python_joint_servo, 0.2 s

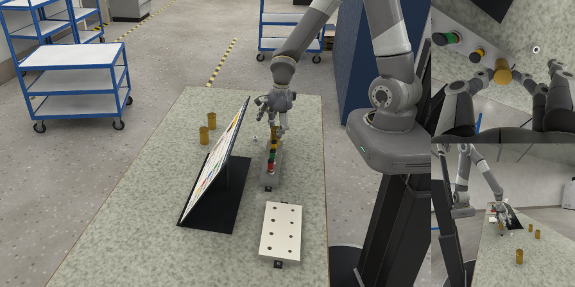R joints 61 19 29 136 -34 31 57, 373 -221 118, 2 -7 -100, 26 -96 7, 34, tips 0 -30 176, 30 98 175, 0 27 178, -30 95 177. Torso joints 857. Base. Camera 652 1032 854, -3 -84 -54, -100 5 -2
arm.servo_j([1.061, 0.326, 0.511, 2.365, -0.587, 0.549, 0.987])
arm.gripper.move(0.034)
arm.move_thumb(0.000, -0.030, 0.176)
arm.move_index(0.030, 0.098, 0.175)
arm.move_middle(0.000, 0.027, 0.178)
arm.move_ring(-0.030, 0.095, 0.177)
torso.move(0.857)
base.move(0.000, 0.000, 0.000)

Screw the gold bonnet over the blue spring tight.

arm.servo_j([1.057, 0.323, 0.510, 2.366, -0.597, 0.557, 0.977])
arm.gripper.move(0.019)
arm.move_thumb(0.000, -0.027, 0.175)
arm.move_index(0.030, 0.099, 0.175)
arm.move_middle(0.000, 0.022, 0.177)
base.move(0.000, 0.000, -0.001)
